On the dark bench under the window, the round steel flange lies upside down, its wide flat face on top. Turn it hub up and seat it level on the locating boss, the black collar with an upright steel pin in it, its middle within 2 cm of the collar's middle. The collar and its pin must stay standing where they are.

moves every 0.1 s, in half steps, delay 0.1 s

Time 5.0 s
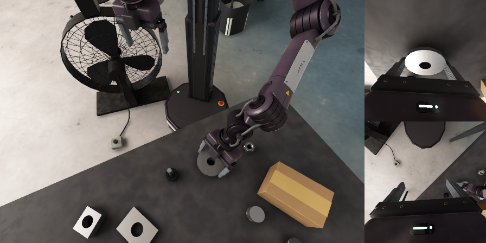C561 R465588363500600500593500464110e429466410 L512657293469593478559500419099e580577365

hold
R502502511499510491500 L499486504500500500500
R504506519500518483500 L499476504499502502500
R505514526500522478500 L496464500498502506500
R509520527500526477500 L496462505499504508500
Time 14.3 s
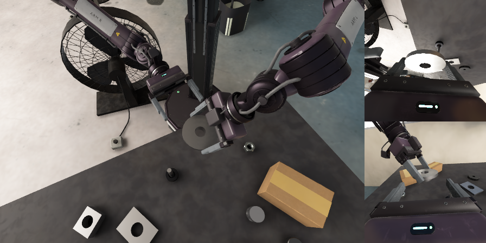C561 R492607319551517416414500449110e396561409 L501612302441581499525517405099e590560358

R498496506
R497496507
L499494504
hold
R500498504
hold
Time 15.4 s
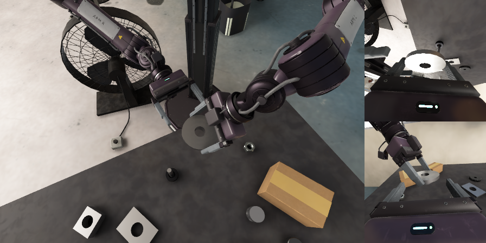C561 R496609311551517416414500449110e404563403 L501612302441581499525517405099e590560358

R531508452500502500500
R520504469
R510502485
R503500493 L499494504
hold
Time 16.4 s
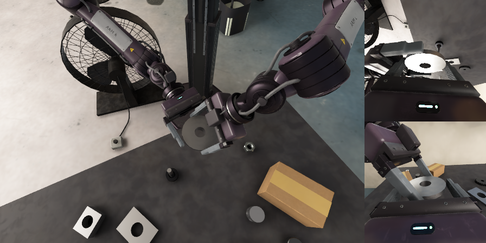C561 R503611300550518415414500449099e412565398 L501613302441581499525517405099e590560358

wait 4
L499496504500500500511
hold
L499496504
hold
hold
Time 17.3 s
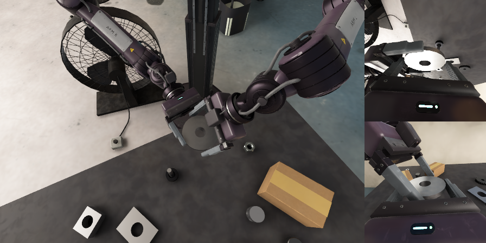C561 R503612300550518415414500449099e412565398 L500612301441581499525517405110e590560358

hold
L507490505
L526464506e520470497
R499492504503502493500 L543440506e539442498
R499492504515506473500 L554424506e545428500
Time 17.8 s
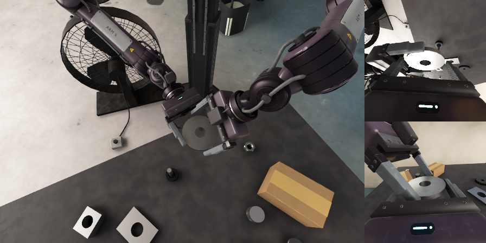C561 R503611300550518415414501449099e412565399 L504607302441581499525517405110e595554358

R500494504527510453500 L553424508e539432504
R498494506539514433500 L543438506e528450506
R496494505546516419500 L526458504
R497496503548518415500e511538528 L511478504
R497496501549518416500 L503490503
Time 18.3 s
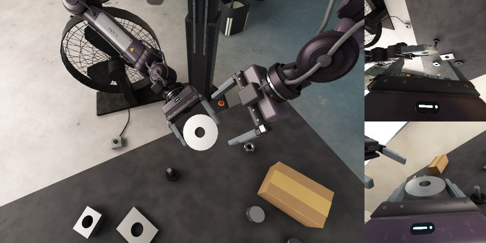C561 R503611300550518415428563471099e413574406 L516592302441581499525517405110e603542360

R499494502550518414500 L501496503
R500492504550518414500
R500492506549518416500
R498492506548518415500
R500494504548518414500
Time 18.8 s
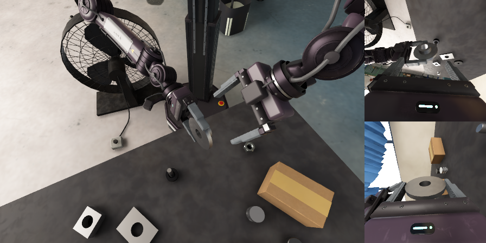C561 R503611300550518415498598520099e418585416 L516591302441581499525517405110e603542360

R499494504550518414500
R499494504549518416500 L497500503
R499494504549518416500 L490510505
R500494504550518414500 L477528504
R499494504545516421500e540516520 L467542502
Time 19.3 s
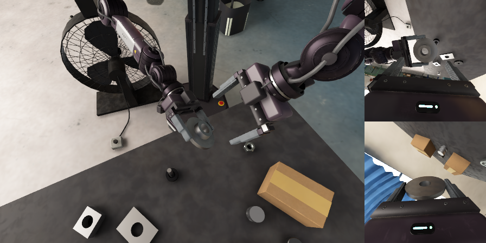C561 R503611300550518415571548552099e429594425 L515593302441581499525517405110e602543359

R499494504535512436500 L463548503
R499494502524510456500 L469540503
R500496504511504478500 L483518504
L496502505
R499492504
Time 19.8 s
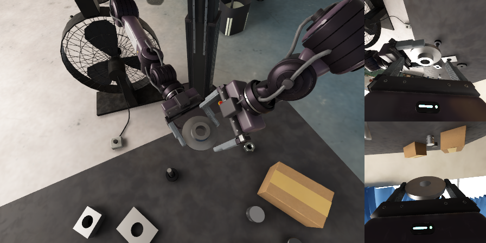C561 R503612300550518415586500551099e434595428 L508603302441581499525517405110e598547358

hold
L499496504
hold
R497492503
hold
hold
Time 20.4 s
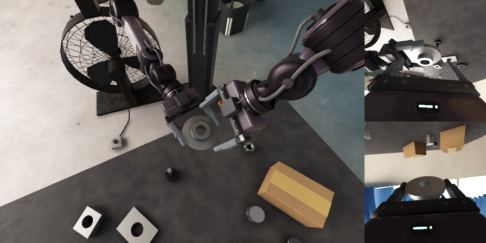C561 R503611300550518415586500551099e434595428 L508603302441581499525517405110e598547358

hold
L484518502
L471536502
L469540503499500502500
L473532503
L481522504
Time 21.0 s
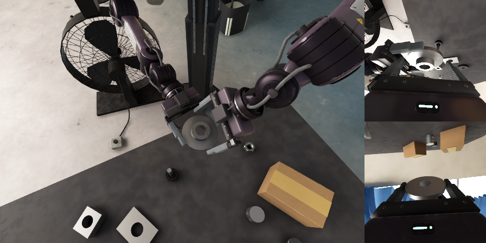C561 R503611300550518415586500551099e434595428 L502610302441580499524517405110e594552356

L490512505
hold
hold
L499496502500500500476
hold
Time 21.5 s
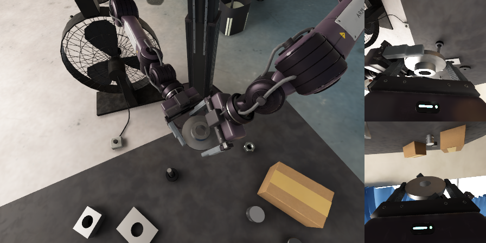C561 R503611300550518415586500551099e434595428 L500613302441580499525517405110e593552356

L499498504
hold
hold
hold
hold
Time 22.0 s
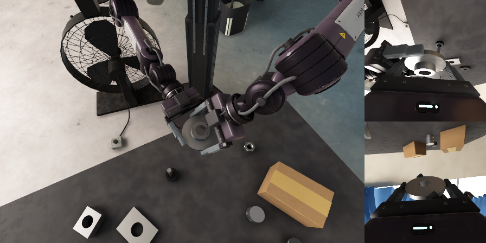C561 R503611300550518415586500551099e434595428 L500613302440580499524517405099e593553356

hold
R499494504500500500511 L499498504498500499490
L499498504498500499490
L499498504500500500490
hold
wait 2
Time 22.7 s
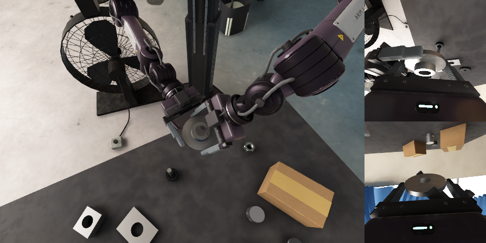C561 R503610300550518415586500551110e434595428 L500614302441581500525517405099e593553356

R488498521 L502486488498498499500
R470490551 L508482462496498499500
R456484575 L489490444494498498500
R450482586 L453510439491498495500
R452484580498500499500 L427526446490496494500
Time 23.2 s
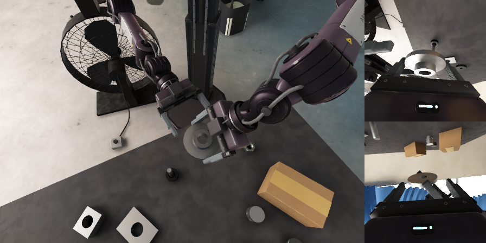C561 R496608311550518415586500551110e425597441 L499613292442582496526514405099e584553350

R462488560 L414540461490494494500
R479492539 L419558475488496493500
R495496519 L433574485488496493500
L453574493490496494500
R501496503 L475558499493496495500
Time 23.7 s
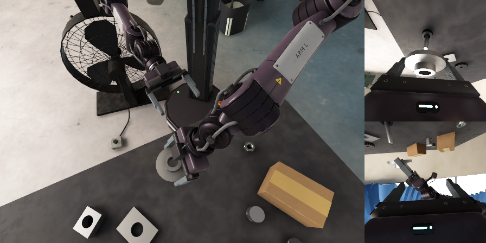C561 R489606323550517415586500551110e420596450 L478630283448585486530503405099e564559346

L490532503494498498500
L498510506
R500498504
hold
hold
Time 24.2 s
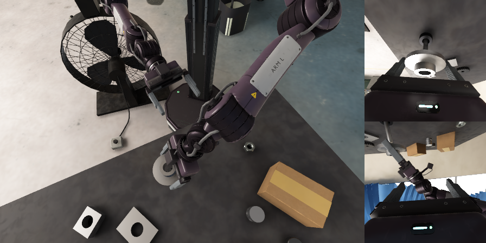C561 R490606323550517415586501551110e420596450 L476638282450585483531500405099e562561347

hold
hold
R499502504
hold
hold
hold
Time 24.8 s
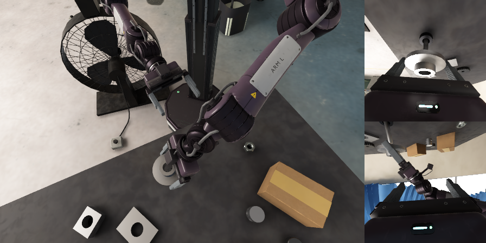C561 R490606323550517415586500551110e420596450 L476638282450585483531500405099e562561347

L500506504
L500522504
L500538506
L499546504
L500550504
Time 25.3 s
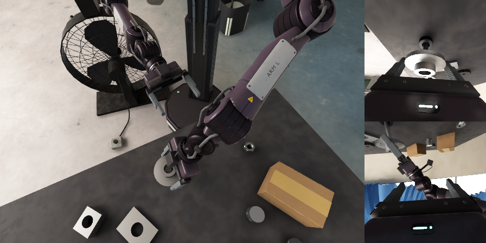C561 R490606323550517415586500551110e420596450 L476645282450585483531500405099e558564348

L500546504
L501536503
L500526504
L500514504
L502506505
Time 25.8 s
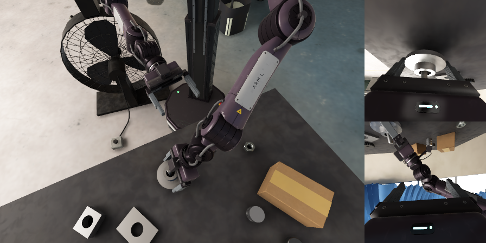C561 R489606323550517415586500551110e420596450 L476657282450585483531500405099e552567349

L500498504499500502500
hold
hold
L500500504500500500511
hold
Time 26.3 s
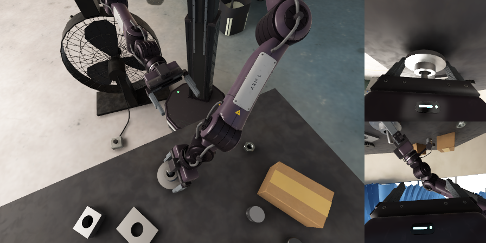C561 R489606323550517415586500551110e420596450 L476658282449585483531500405099e551567349

hold
hold
hold
hold
L501486503
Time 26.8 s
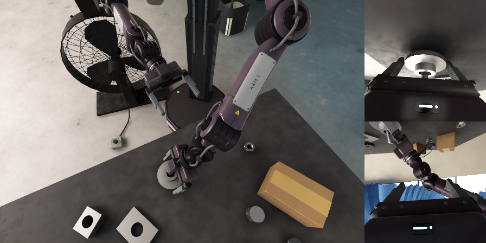C561 R489606323550517415586500551110e420596450 L476658283449585483531500405110e551567349

L501466503
L501440503e530478488
L501414503
L501400503
L499402504
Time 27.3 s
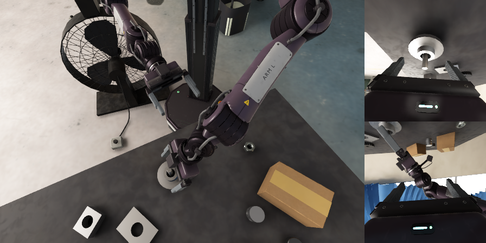C561 R490606323550517415586500551110e420596450 L476640283449585483532500405110e561562347

L499420504
L499442504
L499464502
hold
hold
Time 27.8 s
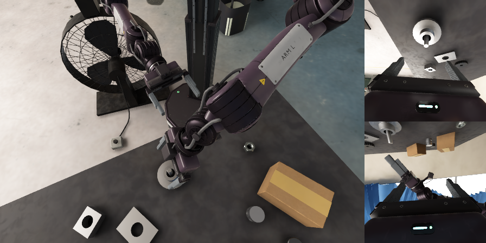C561 R489606323550517415586500551110e420596450 L476627283449585483531500405110e565558345

hold
hold
hold
hold
hold
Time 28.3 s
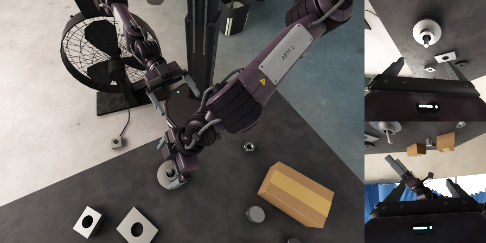C561 R490606323550517415586500551110e420596450 L476627283449585483531500405110e565558345

hold
hold
hold
hold
hold
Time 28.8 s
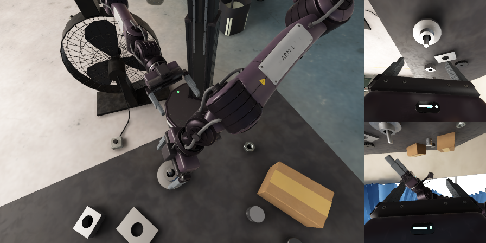C561 R490606323550517415586500551110e420596450 L476627283449585483531500405110e565558345

done
